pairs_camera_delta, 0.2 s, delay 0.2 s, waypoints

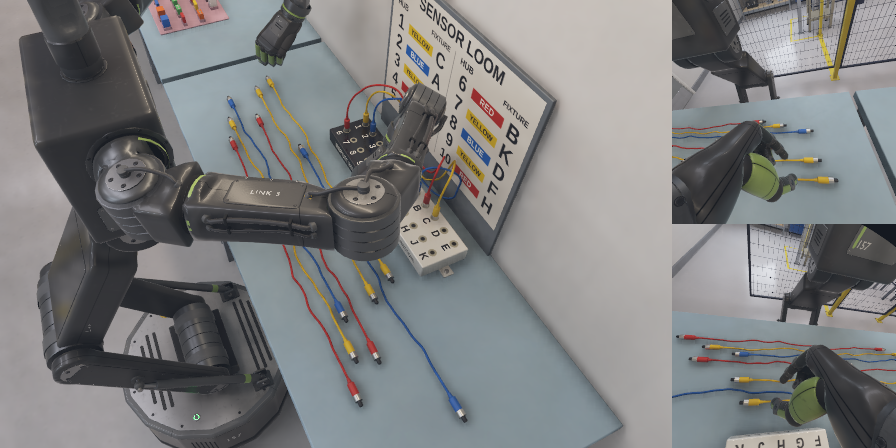R 79 -14 966, 19 82 54, -98 13 14, 12, tips 15 28 124, 15 66 126, 6 44 74, -10 40 66, -21 39 59. L -163 -420 1278, -12 26 96, 67 -69 27, 12, tips 15 -28 125, 15 -67 126, 6 -43 74, -10 -40 66, -21 -39 60. Base. Camera 896, 0 -61 -79

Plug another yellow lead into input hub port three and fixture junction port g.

R: position x=+0 y=+26 z=+18 rotation rx=-13.4 ry=-10.3 rz=-4.6 grip=-1 thumb thumb_x=+0 thumb_y=+0 thumb_z=+0 index index_x=+0 index_y=+0 index_z=+0 middle middle_x=+0 middle_y=-1 middle_z=-1 ring ring_x=+0 ring_y=+0 ring_z=+0 little little_x=+0 little_y=+1 little_z=-1 | L: position x=-10 y=-6 z=+42 rotation rx=+4.1 ry=-4.9 rz=+16.4 grip=+1 thumb thumb_x=+1 thumb_y=+0 thumb_z=-1 index index_x=+0 index_y=+0 index_z=+0 middle middle_x=+0 middle_y=+0 middle_z=+0 ring ring_x=+0 ring_y=+0 ring_z=+0 little little_x=+0 little_y=+0 little_z=+0 | base forward=+0 left=+0 turn_left=+0.0
